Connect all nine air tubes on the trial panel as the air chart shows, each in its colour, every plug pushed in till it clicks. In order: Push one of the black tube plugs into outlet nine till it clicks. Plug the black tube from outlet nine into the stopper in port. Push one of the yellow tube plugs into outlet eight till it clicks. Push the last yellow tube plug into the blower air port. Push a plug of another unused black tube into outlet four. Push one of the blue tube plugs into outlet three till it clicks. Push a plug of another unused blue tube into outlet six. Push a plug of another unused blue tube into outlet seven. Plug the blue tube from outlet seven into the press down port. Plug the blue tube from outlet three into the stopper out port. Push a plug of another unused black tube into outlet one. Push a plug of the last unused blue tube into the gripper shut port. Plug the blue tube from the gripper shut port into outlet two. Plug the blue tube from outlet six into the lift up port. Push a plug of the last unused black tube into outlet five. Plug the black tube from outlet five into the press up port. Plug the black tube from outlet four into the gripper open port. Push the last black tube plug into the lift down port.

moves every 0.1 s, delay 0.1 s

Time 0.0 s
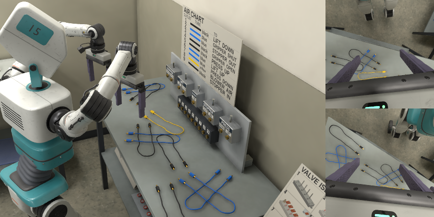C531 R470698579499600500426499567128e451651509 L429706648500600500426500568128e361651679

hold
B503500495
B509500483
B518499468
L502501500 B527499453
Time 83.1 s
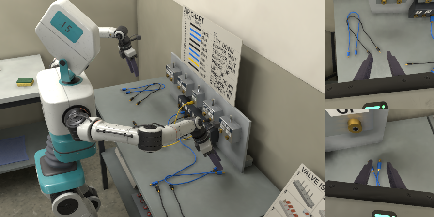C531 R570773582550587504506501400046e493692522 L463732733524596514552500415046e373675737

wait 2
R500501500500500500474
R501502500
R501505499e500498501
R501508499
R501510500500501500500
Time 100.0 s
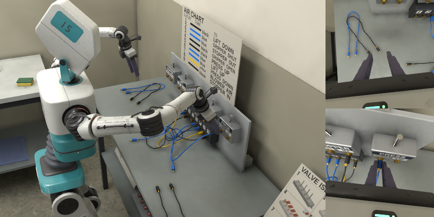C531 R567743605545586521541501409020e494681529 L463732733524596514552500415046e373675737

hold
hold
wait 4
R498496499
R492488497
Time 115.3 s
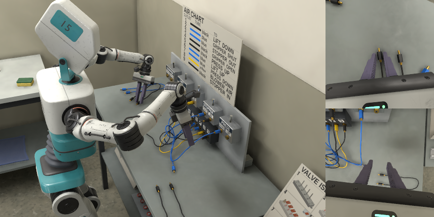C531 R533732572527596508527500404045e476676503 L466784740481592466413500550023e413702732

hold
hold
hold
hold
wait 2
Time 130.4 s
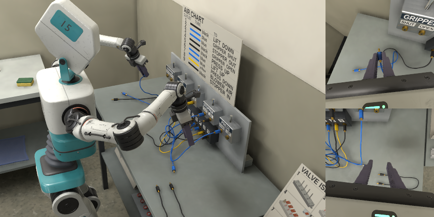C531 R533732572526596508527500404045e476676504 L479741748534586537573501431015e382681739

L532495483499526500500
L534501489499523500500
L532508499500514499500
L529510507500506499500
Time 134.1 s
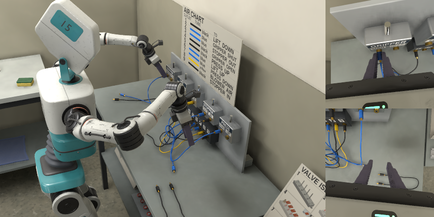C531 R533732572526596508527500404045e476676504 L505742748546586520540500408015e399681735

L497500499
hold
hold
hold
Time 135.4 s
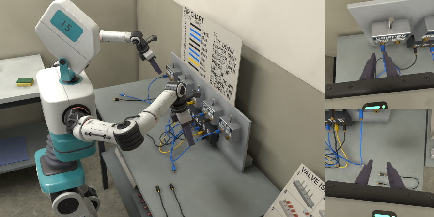C531 R533732572526596508527500404045e476676504 L494734747544586524548500412026e391679737

L455492514499473501500
L457496514500469501500e485495500
L459498514500468501500e490494499
L460500515500467501500
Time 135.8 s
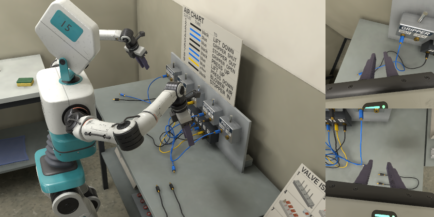C531 R533732572526596508527500404045e476676504 L475730752531586539579499439026e380678738

L462503515500466501505
L463505514500466501500
L464508513500466501509
L465513513501466501500
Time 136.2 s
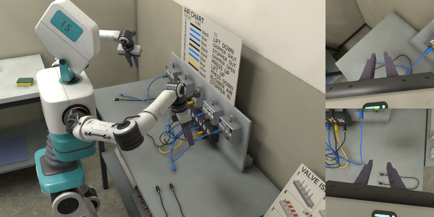C531 R533732572526596508527500404045e476676504 L458731758509587549599499484026e378678738

L468519512501467501514e506501500
L472525510500467500500e508502500
L476529509500467500504e512505500
L481535507500468501500e516508500
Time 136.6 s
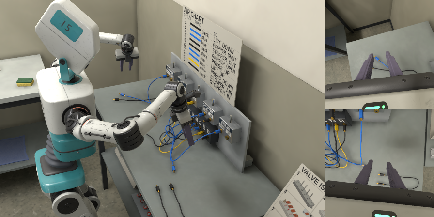C531 R533732572526596508527500404045e476676504 L444741762484587547594499534044e380679738

L486539505500469500500e520511500
L491543503500470500500e523512499
L495544502500473500500
L498541501500479500500
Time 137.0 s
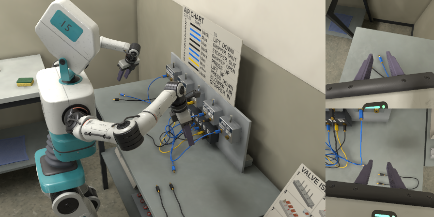C531 R533732572526596508527500404045e476676504 L439758764463586534568500573044e389683738

L499534500500485499503
L500524499500492499500
L501514500
L501506500
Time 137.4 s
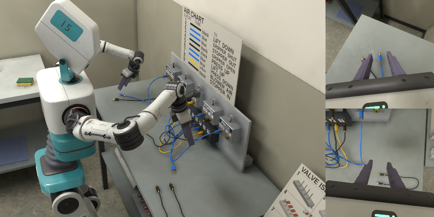C531 R533732572526596508527500404045e476676504 L438772764457586526553500585047e396690738

hold
hold
hold
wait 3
L500506499500500500476
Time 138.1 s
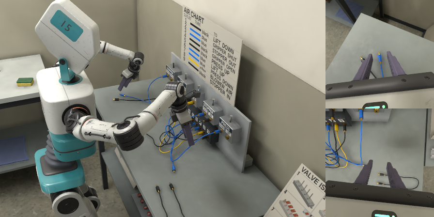C531 R533732572526596508527500404045e476676504 L438773764458587527553500585047e396690738

L500514498500499500500
L500521499
L500524499
L500519499
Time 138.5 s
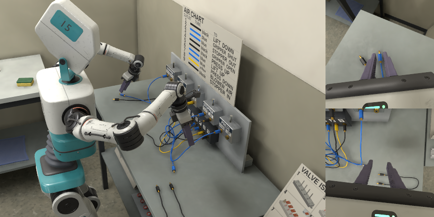C531 R533732572526596508527500404045e476676504 L438778764457587526552500585023e398692738

L500512500
L500506500
hold
hold
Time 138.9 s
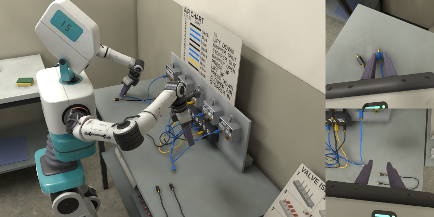C531 R533732572526596508527500404045e476676504 L438784764457586526552500585023e399695738

L500500500500499500478
hold
hold
hold
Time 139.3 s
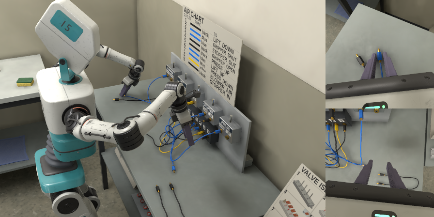C531 R533732572526596508527500404045e476676504 L438784764457586526552500586017e399695738

hold
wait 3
L500490500
L500478500500501500500
L501462500500506500500
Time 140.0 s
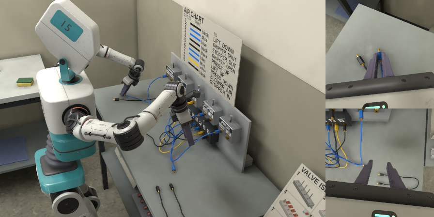C531 R533732572526596508527500404045e476676504 L438783764457586526552500586013e399695738

L501449499500511500500
L503443496500515500500
L505443493500517501500
L511447488500519502500
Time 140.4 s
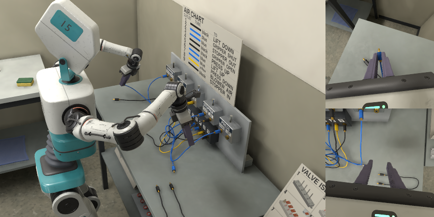C531 R533732572526596508527500404045e476676504 L439762763463587533564499577013e391687739

L517452482500521501500
L523460474500523501500
L528469469500523501500
L532479466500523500500e515483490
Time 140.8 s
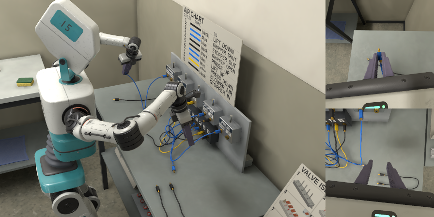C531 R533732572526596508527500404045e476676504 L446741755474586543585500552013e390679737

L534487464500524500500
L534493463500525500500
L534498463499525500500
L534500463499525500500
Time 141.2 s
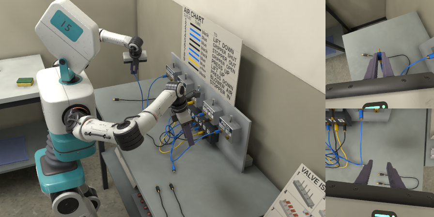C531 R533732572526596508527500404045e476676504 L461734740491586550598500518013e397673733

L534500463500525500500
L535500463500526499500e516493489
L535501462499526499500
L534501462499525500500
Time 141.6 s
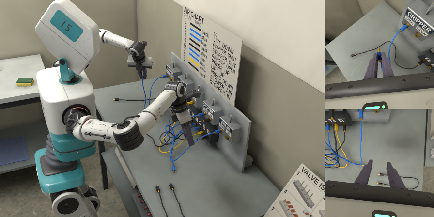C531 R533732572526596508527500404045e476676504 L477734724510586550598501479013e406671728

L535502463499525500500
L536504463500524500500
L536508463500524499500
L537515464499523499500
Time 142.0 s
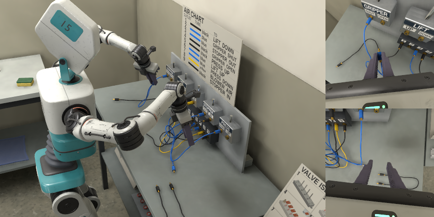C531 R533732572526596508527500404045e476676504 L493735708527586543583501445013e414671724

L537522468499523499500
L533533476500522499500e516516494
L527544486500520499500e511520499
L521550496499517500500
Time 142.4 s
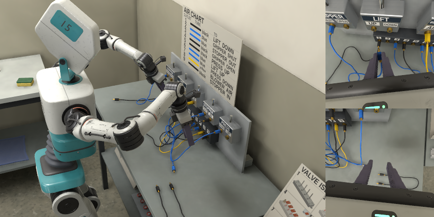C531 R533732572526596508527500404045e476676504 L509745695540586531560501420013e423676719

L517551504499514500500
L517543509500509499500
L517532509500504499500
L515518507
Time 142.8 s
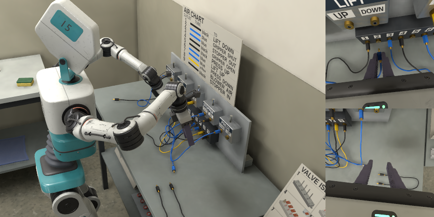C531 R533732573526596508527500404045e476676504 L517765695545586522541501409013e426688721

L511507506
L506501504
hold
hold
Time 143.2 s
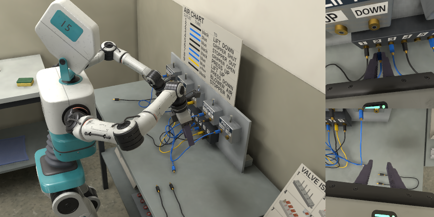C531 R533732572526596508527500404045e476676504 L522770697546586521541501409013e429691719

hold
L501500500
L502499501499501501500
L504499501
L506500502
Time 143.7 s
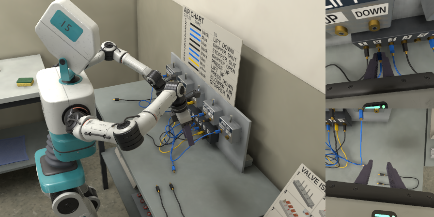C531 R533732572526596508527500404045e476676504 L523770697546587520540501408013e429691719

L507500503
L508500504
L510501504
L510501504
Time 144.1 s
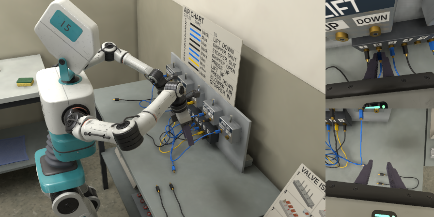C531 R533732572526596508527500404045e476676504 L525770698545587520540500408013e430692718

L510501504
L511502505
hold
L506501503
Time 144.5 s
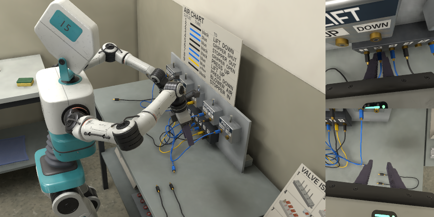C531 R533732572526596508527500404045e476676504 L527770699544587520540501408013e431693717

L502501501
L498501500
L497501499
hold
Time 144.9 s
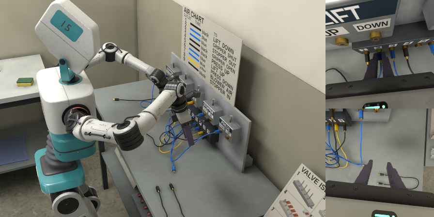C531 R533732572526596508527500404045e476676504 L527770699546587520540500408013e430692718

hold
L500500500500500500500
hold
hold
hold
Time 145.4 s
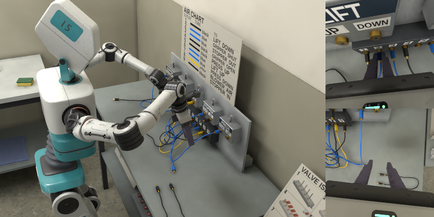C531 R533732572526596508527500404045e476676504 L527770699546586520540500408013e430692718

R503500492 L499500500500500501512
R507500482 L498501499
R513500467
R518500455
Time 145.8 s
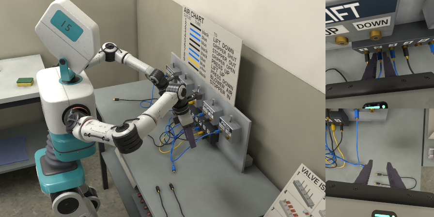C531 R535732567526596508527500404045e475677502 L526770699546587520539500408025e430692718

R518500454
R516501461 L500498500
R511500473 L496492499
R507500483 L491482497
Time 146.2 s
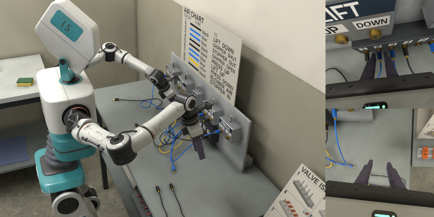C531 R543732549526596508527501404045e471684495 L526770699546587520540501408025e430692718

R503500492 L487465494500503500500
L485451493500506500500
L489444491500511500500
L494446487500515500500
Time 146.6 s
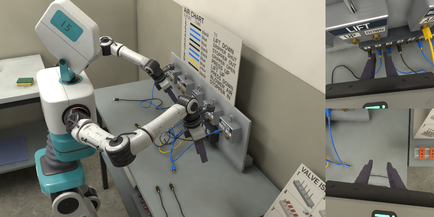C531 R544732546526596508527501404045e470685494 L520752696548586517534500406025e425685721

L497458471500518499500e493481499
L498472455500519499500
L498483447500520499500
L497491446500521499503
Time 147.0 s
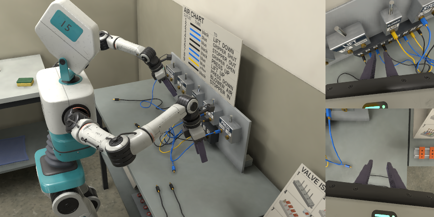C531 R544732546526596508527500404045e470685494 L519736681552586504507500400025e422677721

L497496446500522498500
L497498446499523498506
L497500446499523498500
L497501447499523499500
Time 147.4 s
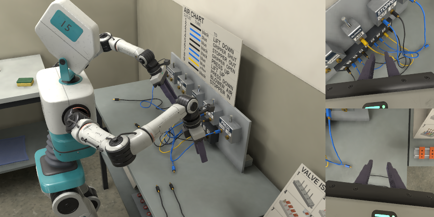C531 R544732546526596508527500404045e470685494 L519734657552584486473501404031e426678717

L498500447499523499500
L498500448498523498506
L497500448498524498500e517509481
L497500448498524499503
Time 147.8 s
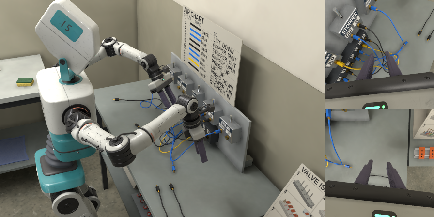C531 R544732546526596508527500404045e470685494 L518734634546583468441501419037e434682711

L497502447498523499500
L497505447498522499500
L497511448499522499500
L497517449499522499505
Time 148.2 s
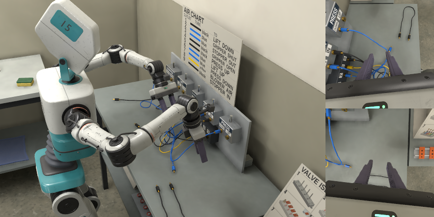C531 R544732546526596508527500404045e470685494 L518736611532582452417500444040e443687699

L497527453498521499500
L498537461498520499500
L499547472498518499500
L499552482498516499500
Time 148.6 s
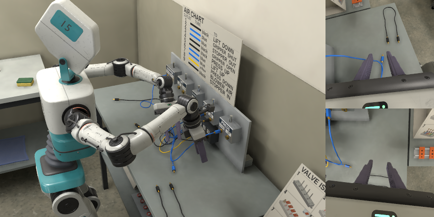C531 R544732546526596508527500404045e470685494 L517749592516580442404499473045e450698683

L499550491498513499500
L500542497499509499500
L500530500500505499500
L500518501
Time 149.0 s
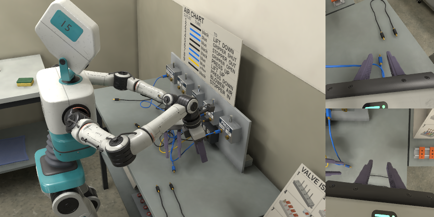C531 R544732546526596508527500404045e470685494 L517770588506579439400499490045e451713673

L501508501
hold
hold
L500500500
L500501500500501500478
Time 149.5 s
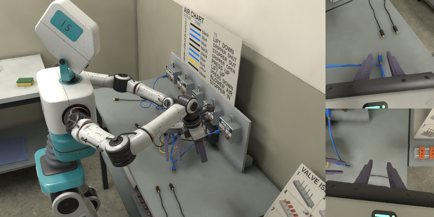C531 R544732546526596508527500404045e470685494 L517773588506579439400500491045e451715672

L500506499
L500513498
L501520499
L501523499
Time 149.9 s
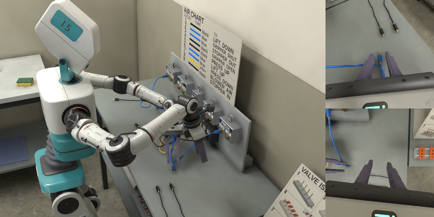C531 R544732546526596508527500404045e470685494 L517777588505579439400500492026e451717670

L501519500
L500512500
L500506500
hold
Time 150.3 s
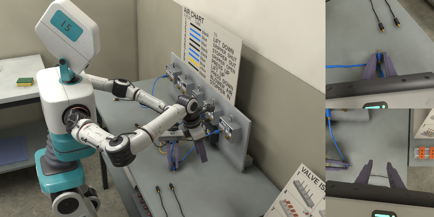C531 R544732546526596508527500404045e470685494 L517784588505579439400500492023e450720668

hold
L500500501500500500477
hold
L500500500
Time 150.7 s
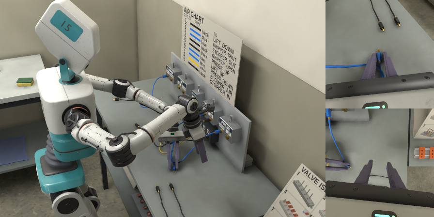C531 R544732546526596508527500404045e470685494 L517784588505579439400500492023e450721668

hold
hold
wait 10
L500499500
L499491500
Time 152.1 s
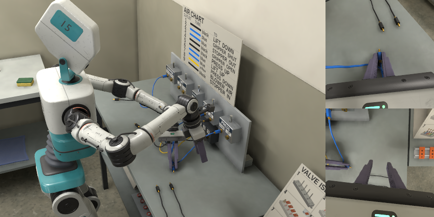C531 R544732546526596508527500404045e470685494 L517784588505579439400500492015e450721668

L498479499500499500500
L493462497500495500500
L486450495500490500500
L479446496500486500500
